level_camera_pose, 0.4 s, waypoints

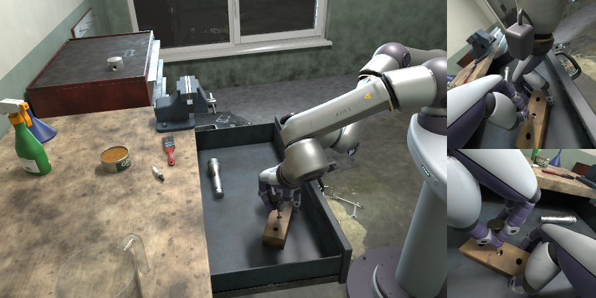R 118 706 754, 4 94 -34, -93 15 32, 53, tips 17 14 137, 25 83 138, 5 84 138, -15 83 134. L 104 647 700, 0 100 -1, 44 0 -90, 0, tips 16 -45 136, 23 -53 137, 5 -57 138, -12 -52 134. Camera 738, -4 55 83, 100 7 0
R530677438504594466407515532053t500500500i500500500m500500500r500500500 L526662425500600499544500410000t500500500i500500500m500500500r500500500

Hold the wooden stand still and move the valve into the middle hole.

R530676439504594466407516532038t501512499i500495499m500496499r500497500 L526664425t501492497i500504498m500504498
